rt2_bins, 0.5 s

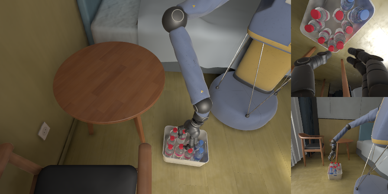R 767 -129 296, 25 -6 -97, 35 94 3, 47, tips 0 -36 176, 15 34 178, -15 34 178. Camera 1286 -2 1363, -46 -40 -79, -66 75 1

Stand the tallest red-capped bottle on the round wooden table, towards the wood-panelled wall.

0 127 128 127 128 128 128 175 128 128 128 128 128 128 128 128 128
